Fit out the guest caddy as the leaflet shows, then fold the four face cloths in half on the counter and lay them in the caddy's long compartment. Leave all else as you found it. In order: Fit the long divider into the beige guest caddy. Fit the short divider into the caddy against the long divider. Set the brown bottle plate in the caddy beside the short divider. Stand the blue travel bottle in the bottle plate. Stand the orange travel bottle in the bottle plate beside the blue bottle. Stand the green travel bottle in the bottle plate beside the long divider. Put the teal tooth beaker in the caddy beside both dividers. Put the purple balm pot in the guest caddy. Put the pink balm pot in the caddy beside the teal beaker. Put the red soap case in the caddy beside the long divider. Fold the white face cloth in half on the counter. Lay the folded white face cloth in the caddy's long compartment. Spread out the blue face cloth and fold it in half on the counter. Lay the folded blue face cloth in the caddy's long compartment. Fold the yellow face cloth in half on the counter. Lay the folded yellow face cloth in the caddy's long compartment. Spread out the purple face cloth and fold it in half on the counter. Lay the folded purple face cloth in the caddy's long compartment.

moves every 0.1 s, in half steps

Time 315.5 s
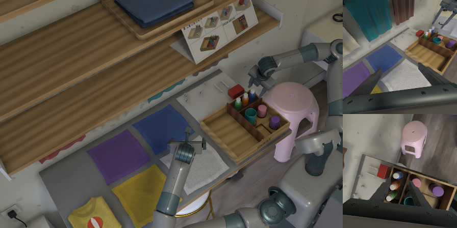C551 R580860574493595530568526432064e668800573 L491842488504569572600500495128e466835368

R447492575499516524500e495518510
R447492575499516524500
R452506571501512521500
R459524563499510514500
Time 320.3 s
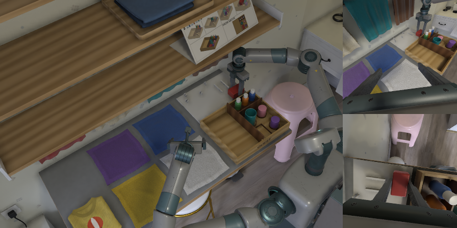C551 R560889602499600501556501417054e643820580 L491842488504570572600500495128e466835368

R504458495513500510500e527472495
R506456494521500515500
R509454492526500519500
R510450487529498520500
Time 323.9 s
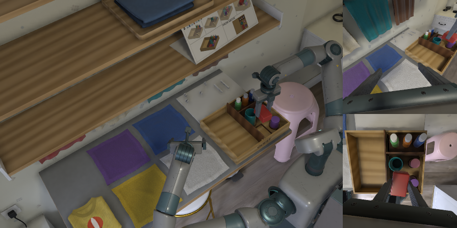C551 R585864537500600501588500547054e661803575 L491842488504570572600500495128e466835368

R519530458498474497500e490506504
R515532472497484499500
R508530483
R505534492498496501500
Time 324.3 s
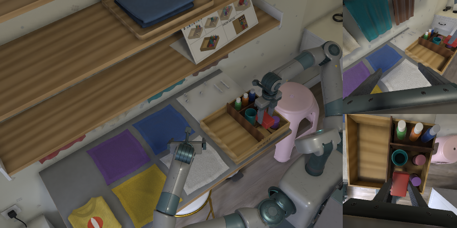C551 R587869533500600499583500555054e660804575 L491842488504570572600500495128e466835368

R504542495500498500500
R504554495
R506560494501498502500
R506560494e490528511
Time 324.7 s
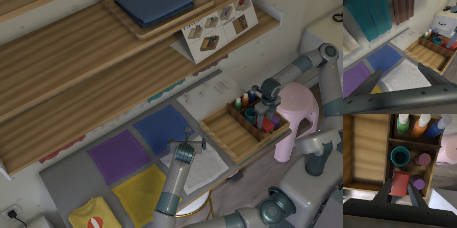C551 R587877532500600500583500556054e658809577 L491842488504570572600500495128e466835368

R506554494500498500500e489522509
R504542495500498500500
R502530496
R502518496
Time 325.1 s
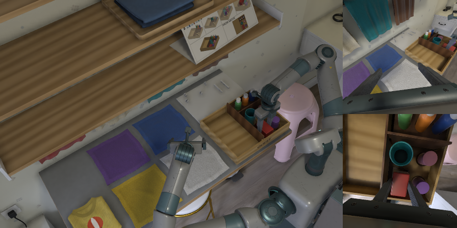C551 R587886531500600500582500557054e657812579 L491842488504570572600500495128e466835368

hold
hold
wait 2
R499500503
R498504504
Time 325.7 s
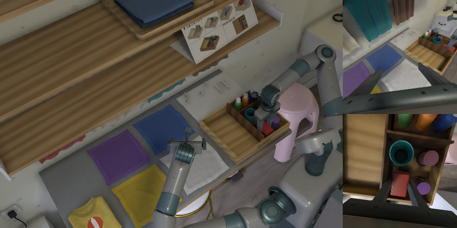C551 R587887531500600500582500557054e657813579 L491842488504570572600500495128e466835368

R499508503
R500510500
R502510499
R502510499
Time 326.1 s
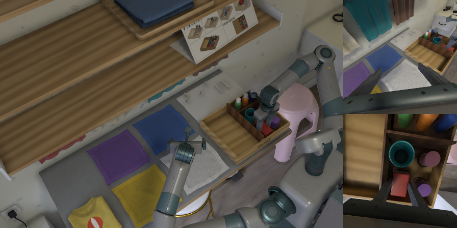C551 R587889531500600500582500557054e656814580 L491842488504570572600500495128e466835368

R502510499
R502510499
hold
R502498499
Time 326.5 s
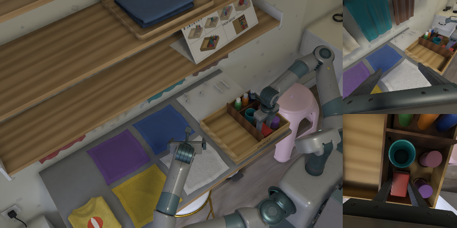C551 R587890531500600500582500557054e656815580 L491841488504569572600500495128e466835368

hold
hold
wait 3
R503498501500500500510
R503498501500500500506
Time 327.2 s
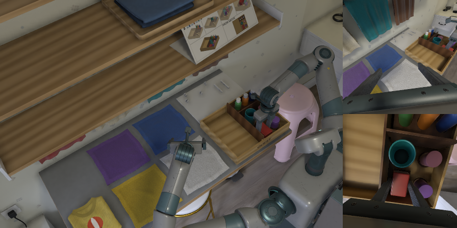C551 R587890531500600500582500557064e656815580 L491842488504570572600500495128e466835368

hold
hold
hold
R504492500
R503484498
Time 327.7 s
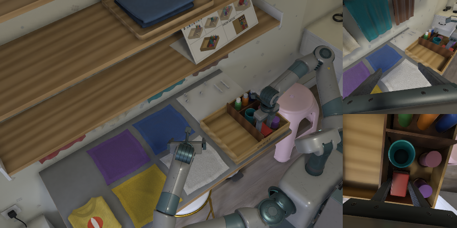C551 R587890531500600500582500557060e656815580 L491842488504570572600500495128e466835368

R502470499
R502458499
R502446499
R504438500500500500497
